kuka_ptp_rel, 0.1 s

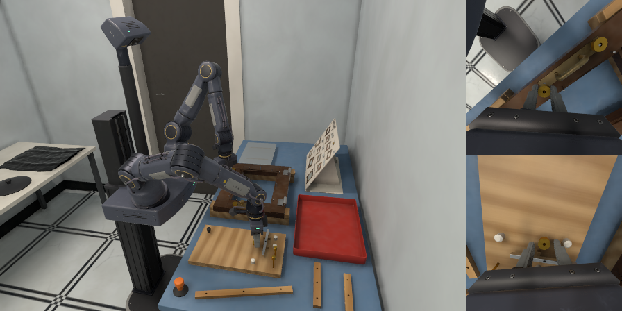R joints 15 60 22 88 -57 49 24, 526 -181 46, 0 0 -100, -27 96 0, 39. L joints -10 32 -4 134 -49 24 8, 313 168 115, 0 0 -100, 70 71 0, 24. Torso joints 592. Base. Camera 705 -1111 907, -24 86 -45, 97 24 -5

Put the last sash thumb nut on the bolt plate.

R: PTP_REL {A1 0.06, A2 0.09, A3 -0.10, A4 0.03, A5 -0.10, A6 -0.17, A7 0.02}
L: GRIP(12.1)
